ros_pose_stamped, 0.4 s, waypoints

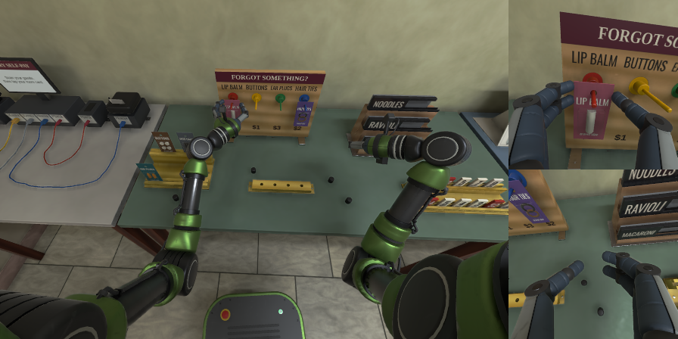R 551 -370 203, 70 -6 -71, -9 -100 0, 26, tips 0 -22 145, 12 21 146, -12 21 146. L 764 47 206, 99 -12 0, -12 -99 1, 53, tips 0 35 145, 12 -35 146, -12 -35 146. Base. Head -3 54. Camera 107 -5 703, 59 -3 -81, -5 -100 0
right_pose: {position: {x: 0.5510, y: -0.3697, z: 0.2031}, orientation: {x: 0.924, y: -0.041, z: 0.380, w: 0.018}}
right_gripper: {position: 0.0262}
right_thumb: {thumb_x: 0.0000, thumb_y: -0.0224, thumb_z: 0.1453}
right_index: {index_x: 0.0115, index_y: 0.0211, index_z: 0.1464}
right_middle: {middle_x: -0.0115, middle_y: 0.0208, middle_z: 0.1460}
left_pose: {position: {x: 0.7638, y: 0.0472, z: 0.2059}, orientation: {x: 0.706, y: -0.040, z: 0.706, w: 0.045}}
left_gripper: {position: 0.0531}
left_thumb: {thumb_x: 0.0000, thumb_y: 0.0354, thumb_z: 0.1452}
left_index: {index_x: 0.0115, index_y: -0.0347, index_z: 0.1464}
left_middle: {middle_x: -0.0115, middle_y: -0.0348, middle_z: 0.1464}
base: {forward: 0.0000, left: 0.0000, turn_left: 0.000}
head: {pan: -0.048, tilt: 0.939}

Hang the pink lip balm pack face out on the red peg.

right_pose: {position: {x: 0.5508, y: -0.3696, z: 0.2033}, orientation: {x: 0.924, y: -0.041, z: 0.380, w: 0.018}}
right_gripper: {position: 0.0266}
right_thumb: {thumb_x: 0.0000, thumb_y: -0.0220, thumb_z: 0.1452}
right_index: {index_x: 0.0115, index_y: 0.0209, index_z: 0.1464}
right_middle: {middle_x: -0.0115, middle_y: 0.0206, middle_z: 0.1460}
left_pose: {position: {x: 0.7648, y: 0.0473, z: 0.2049}, orientation: {x: 0.706, y: -0.040, z: 0.706, w: 0.045}}
left_gripper: {position: 0.0597}
left_thumb: {thumb_x: 0.0000, thumb_y: 0.0395, thumb_z: 0.1454}
left_index: {index_x: 0.0115, index_y: -0.0384, index_z: 0.1465}
left_middle: {middle_x: -0.0115, middle_y: -0.0385, middle_z: 0.1465}
base: {forward: 0.0001, left: 0.0000, turn_left: 0.000}
